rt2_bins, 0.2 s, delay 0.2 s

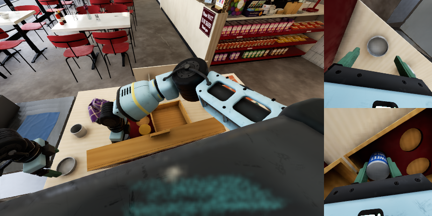R 402 83 57, -1 0 -100, 95 -31 -1, 49. L 367 370 82, 1 0 -100, 96 27 1, 100. Base. Head -17 52. Camera 106 -22 621, 59 -18 -78, -30 -96 0

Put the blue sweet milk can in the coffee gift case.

0 128 128 127 128 128 128 164 128 128 128 128 128 128 23 128 128 128 128 128
